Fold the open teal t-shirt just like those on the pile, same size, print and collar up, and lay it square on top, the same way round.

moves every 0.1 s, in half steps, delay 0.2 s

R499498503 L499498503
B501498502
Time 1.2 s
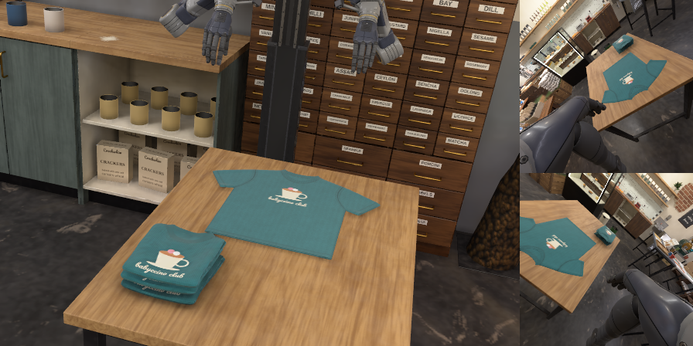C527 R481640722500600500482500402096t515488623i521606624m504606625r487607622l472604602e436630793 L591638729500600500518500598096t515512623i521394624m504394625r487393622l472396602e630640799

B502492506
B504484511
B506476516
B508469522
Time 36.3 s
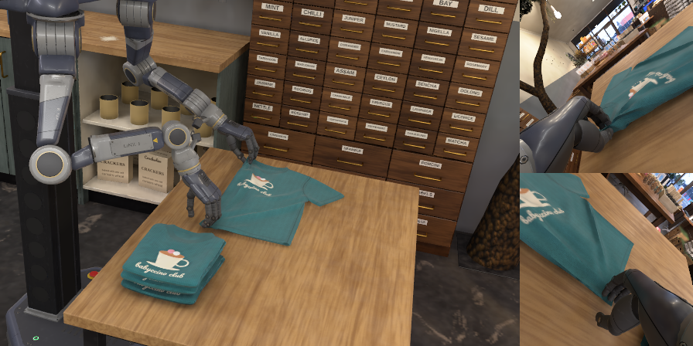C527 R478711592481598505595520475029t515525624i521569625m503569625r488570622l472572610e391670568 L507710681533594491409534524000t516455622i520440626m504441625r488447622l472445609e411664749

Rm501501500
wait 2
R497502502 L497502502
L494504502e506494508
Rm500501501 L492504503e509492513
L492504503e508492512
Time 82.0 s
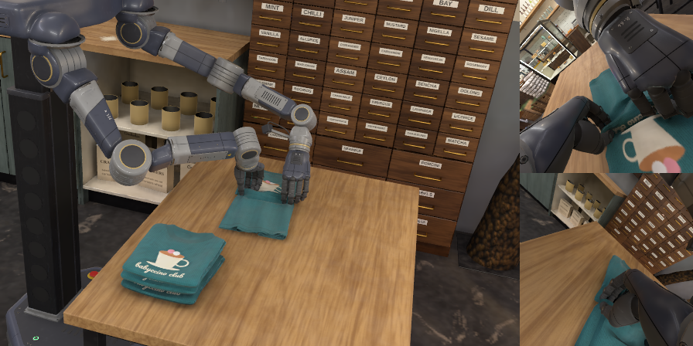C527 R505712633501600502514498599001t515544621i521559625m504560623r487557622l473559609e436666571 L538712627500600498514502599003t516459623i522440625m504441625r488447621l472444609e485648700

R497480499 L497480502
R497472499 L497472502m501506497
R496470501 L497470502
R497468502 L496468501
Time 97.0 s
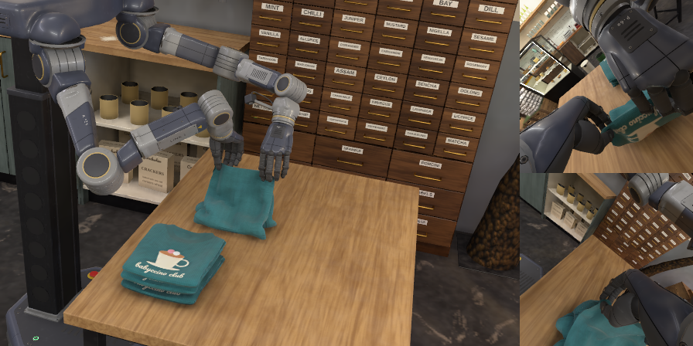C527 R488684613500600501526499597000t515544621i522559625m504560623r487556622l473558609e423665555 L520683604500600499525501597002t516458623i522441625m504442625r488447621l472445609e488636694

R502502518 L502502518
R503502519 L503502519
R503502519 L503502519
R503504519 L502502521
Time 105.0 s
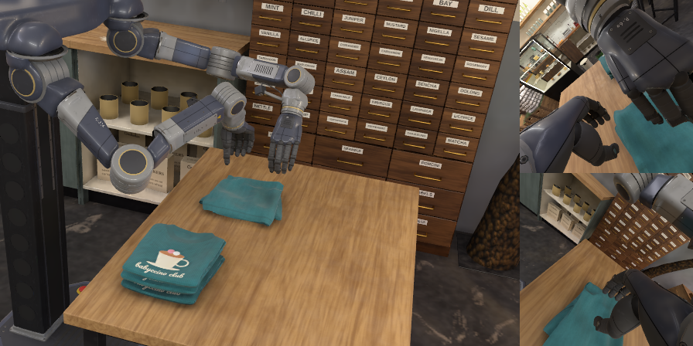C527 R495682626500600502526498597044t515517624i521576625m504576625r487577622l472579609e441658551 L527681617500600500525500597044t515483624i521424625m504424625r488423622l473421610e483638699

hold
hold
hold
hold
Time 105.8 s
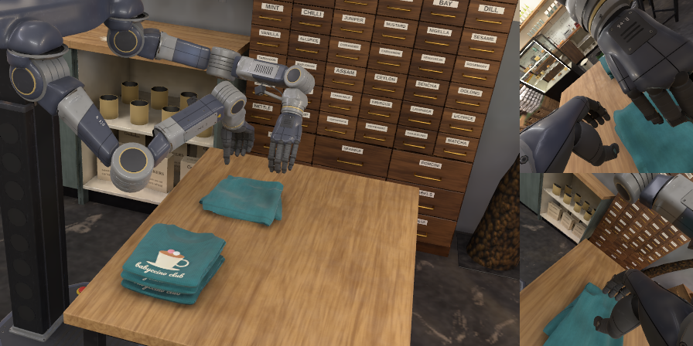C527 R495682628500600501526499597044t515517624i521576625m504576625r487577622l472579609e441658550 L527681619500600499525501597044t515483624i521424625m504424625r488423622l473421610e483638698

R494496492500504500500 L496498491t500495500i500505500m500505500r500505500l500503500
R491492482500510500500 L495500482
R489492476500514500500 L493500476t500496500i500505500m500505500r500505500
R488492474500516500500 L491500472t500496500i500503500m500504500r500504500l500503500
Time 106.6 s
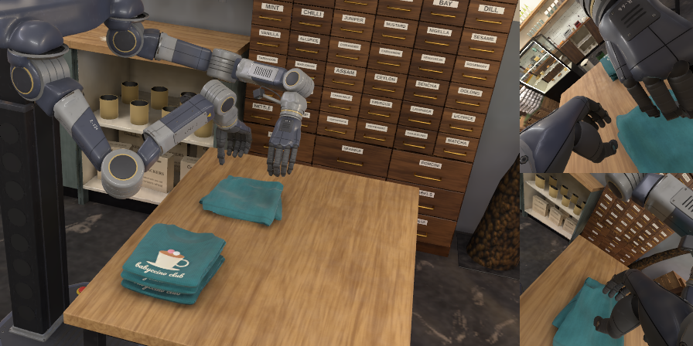C527 R492680621500600501540499592044t515517624i521576625m504576625r487577622l472579609e437660545 L526682612500600499525501597031t515476624i521430625m504430625r488431622l473428610e484638694

R482488459498524501500 L491510468t500501500i500499500m500499500
R481488457498526501500 L492512469t500503501i500499500m500499500
R478490457500526500500e469508475 L493514471e502498474
R478492457500526500500 L494514473
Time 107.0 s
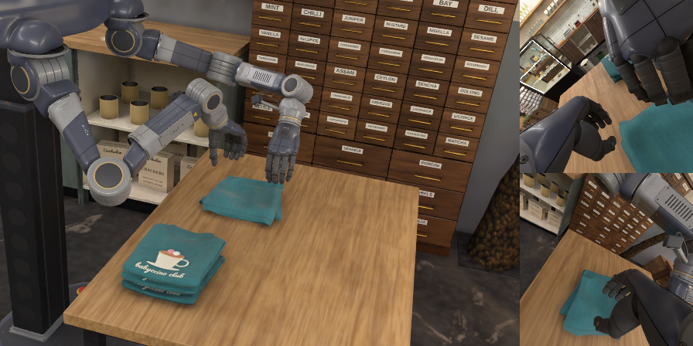C527 R489677612500600501556499583044t515517624i521576625m504576625r487577622l472579609e431663540 L525684605500600499525501597024t515471623i521433625m504432625r488431622l473429610e484639688

R480494456498526501500 L493516476
R480496456498526501500 L494522477
R478498457498526501500 L496530479
R480500458500526500500 L497532481
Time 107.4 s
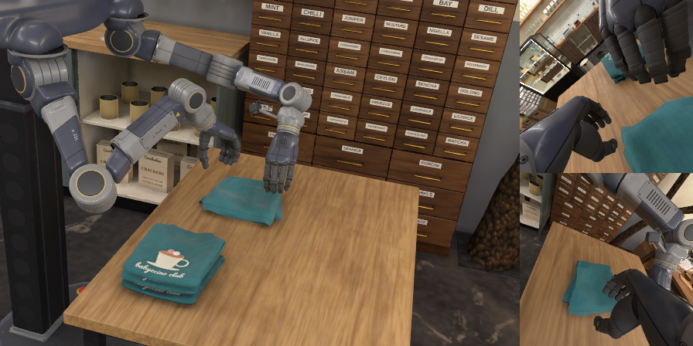C527 R485676602500600501572499569044t515517624i521576625m504576625r487577622l472579609e423666535 L524688599500600499525501597028t515475624i521432625m504431625r488431622l473429610e485639683

R481500460500524500500 L497534485
R482498462498524501500 L496534491
R484498465498522501500 L497530495
R484500469500520500500e474504491 L497526499
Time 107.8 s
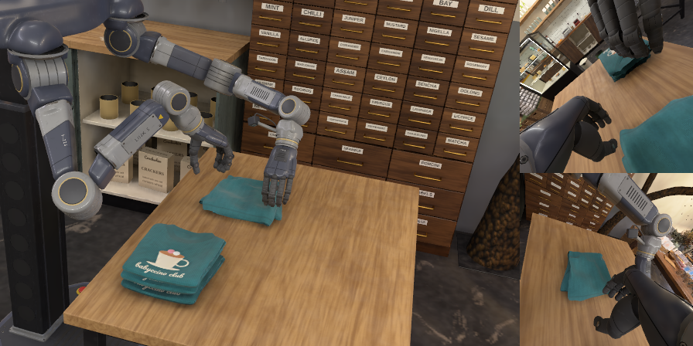C527 R481676592500600501584499554044t515517624i521576625m504576625r487577622l472579609e415669533 L524696595500600499525501597028t515475625i521432625m504431625r488431622l473429610e484642678

R486500471498518501500e477504491 L497524502497502499500
R487498473497516499500e483506497 L498522501
R488498479500512500500e484506498 L498518501500500500500
R490500485500510500500 L498514501
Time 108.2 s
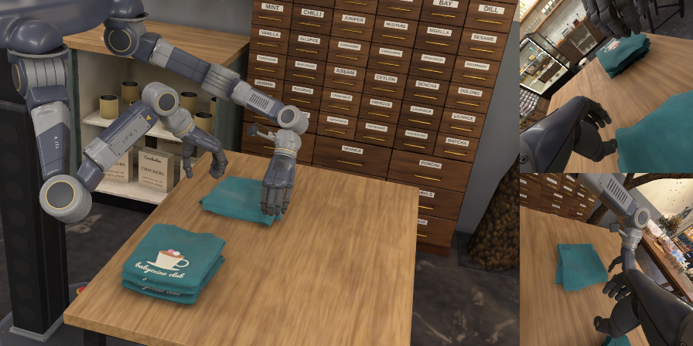C527 R478676585500600500592500540044t515517624i521576625m504576625r487577622l472579609e410671532 L524702594500600498526502597028t515475625i521432625m504431625r488431622l473429610e483645677

R494500492
L497500502
R498498501
hold
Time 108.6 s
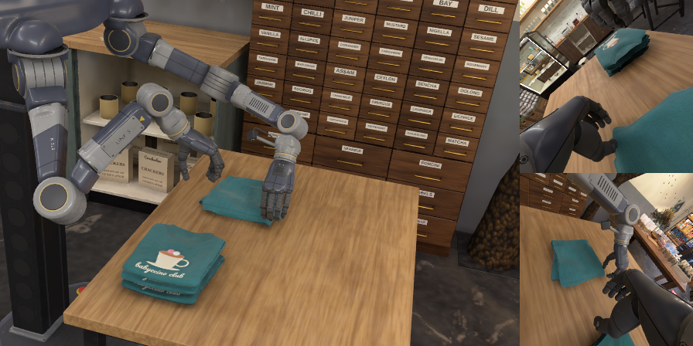C527 R477676582500600500594500534044t515517624i521576625m504576625r487577622l472579609e406672532 L524705594500600499526501597028t515475625i521432625m504431625r488431622l473429610e482647675

L498500501
L498504501
L497508499
L497512499
L496514501
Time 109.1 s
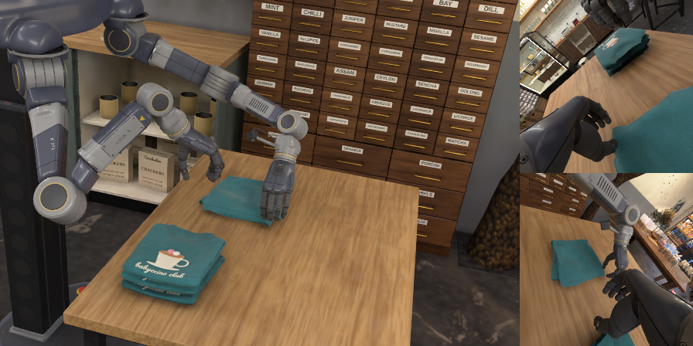C527 R477676582500600500594500535044t515517624i521576625m504576625r487577622l472579609e407672531 L524705594500600499526501597028t515475625i521432625m504431625r488431622l473429610e482647675

L497516502
L497516502
L497514499
L497510499
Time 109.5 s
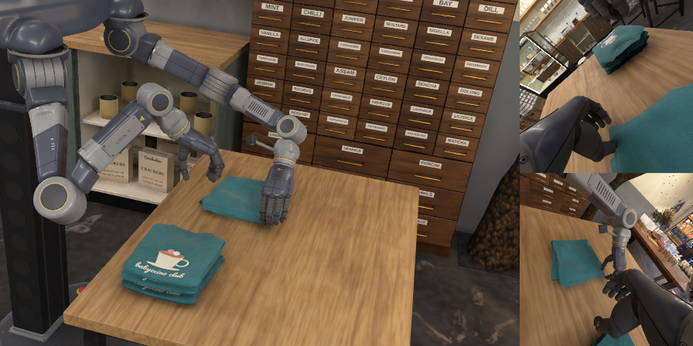C527 R477676582500600500594500535044t515517624i521576625m504576625r487577622l472579609e407672531 L523709594500600499526501597028t515475625i521432625m504431625r488431622l473429610e481648674

hold
L498500501
hold
hold
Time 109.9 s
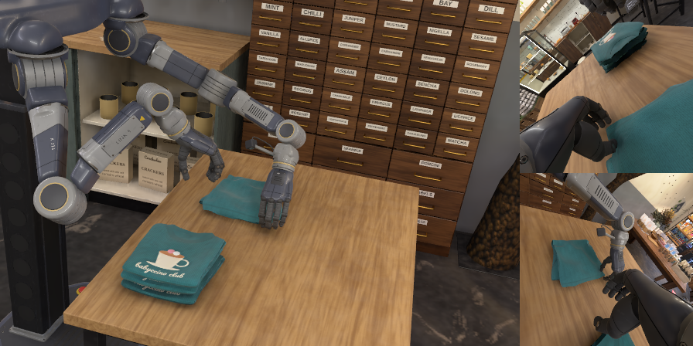C527 R477676582500600500594500535044t515517624i521576625m504576625r487577622l472579609e407672531 L523711594500600499526501597028t515475625i521432625m504431625r488431622l473429610e481649674

hold
L497500502
hold
hold
L498500501
L498502501
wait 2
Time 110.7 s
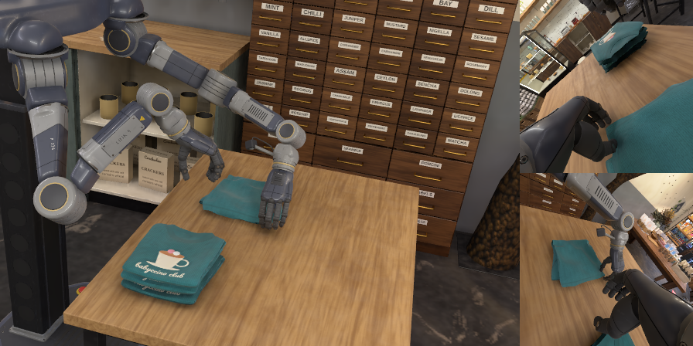C527 R477676582500600500594500535044t515517624i521576625m504576625r487577622l472579609e407672531 L523712594500600499526501597028t515475625i521432625m504431625r488431622l473429610e481649673

Lt499500499
L498502501
Lt500498500i500501501m500502501r500502500l500502500
Lt500494500i500501500m500501500r500505500l500505500
Lt500498500m500502500r500501500l500501500
Lt500495499i500504499m500503499r500506500l500506500
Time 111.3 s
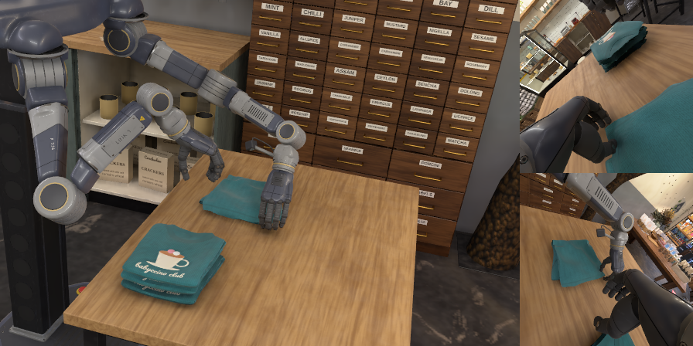C527 R477676582500600500594500535044t515517624i521576625m504576625r487577622l472579609e407672531 L523712594500600499526501597028t515475624i521432625m504431625r488431622l473429610e481649673

L497502502t500499500i500502500m500503500r500501500l500501500
Lt500495499m500501500r500503500l500503499
Lt501487497i499505499m500502499r500502500
Lt502480494i499509497m500504498l500502500
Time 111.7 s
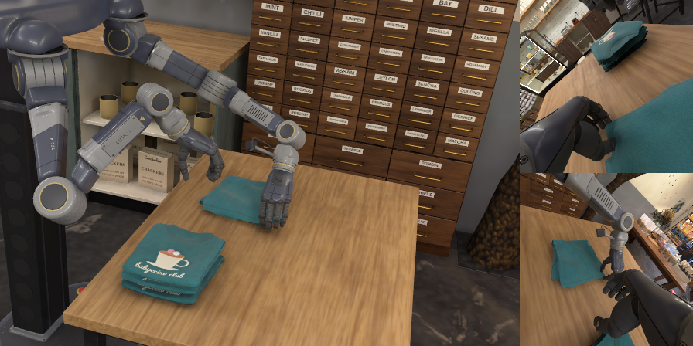C527 R477676582500600500594500535044t515517624i521576625m504576625r487577622l472579609e407672532 L523712594500600499526501597022t515472624i521435625m504435625r488436622l472435610e481650673

Li500509497m500505498r500502500l500502500
L497500499t501489496i500507498m500504499r500502500l500502500
L498500501t501494498i500505499r500502500l500502500
L498502501t501495498i500504499r500502500l500502500
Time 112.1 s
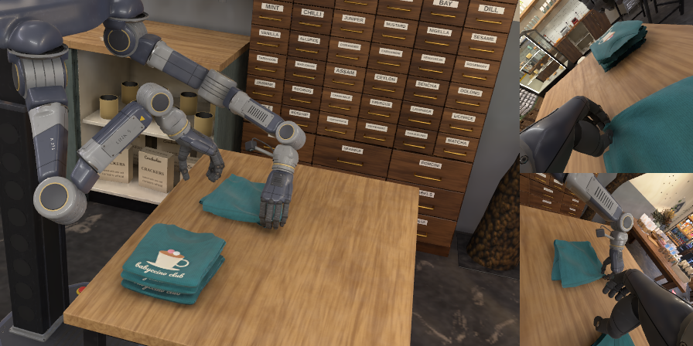C527 R477676582500600500594500535044t515517624i521576625m504576625r487577622l472579609e407672531 L523712594500600499526501597002t516457620i521441623m504438623r488438622l472436609e481650673

Lt500497500i500503500m500501501r500502500l500502500
Lt500500501i500502500m500500501
Lt500499500m500501500r500502500l500502500
Lt500497499i500504499m500502500r500502500l500502500
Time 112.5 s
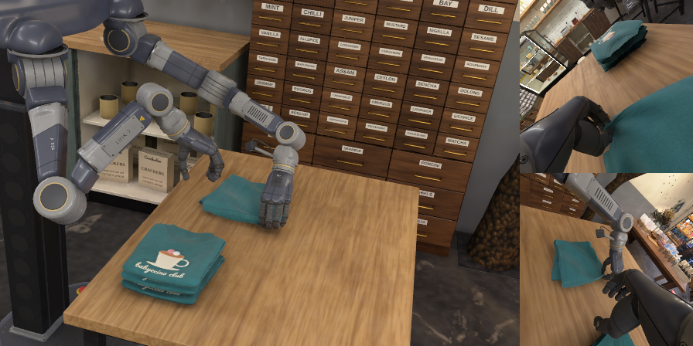C527 R476675582500600500594500535044t515517624i521576625m504576625r487577622l472579609e407672531 L523713594500600499526501597002t516457621i521441624m504440624r488441622l472439609e480650673

Lt500496499
Lt501489496i499508498m500504499
Lt501488495i499509497m500504498r500501500l500501500
Lt501487495m500504499
Li500510497m501504499r500501500l500501500
Lr500501500l500501500
Lt501486494i500511496m500504498r500502500l500502500
hold
Li499511496
hold
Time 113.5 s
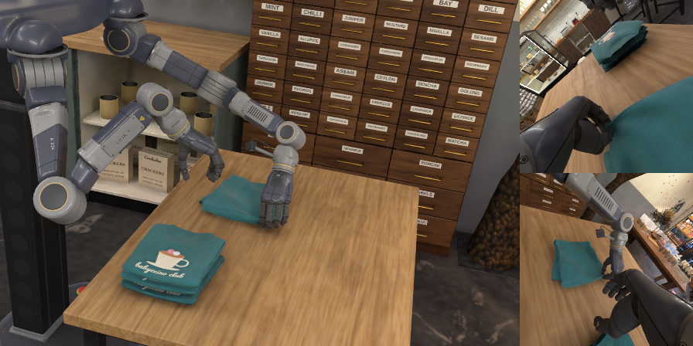C527 R477676582500600500594500535044t515517624i521576625m504576625r487577622l472579609e407672532 L523712594500600499526502597000t516457622i521442625m504443624r488445622l472444609e480650673

Lm501504499
hold
L498496504
L498488504
L498478504
L498472504
L501468504
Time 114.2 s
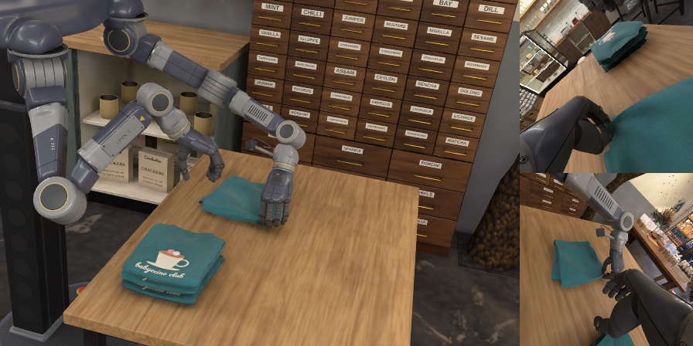C527 R477676582500600500594500535044t515517624i521576625m504576625r487577622l472579609e407672531 L523711594500600499526501597000t516457622i521442625m504444624r488446622l472444609e481649674

L500464507t501485494
L500464507
L501462509i499512496r500501500
L501458512m500504499l500501500
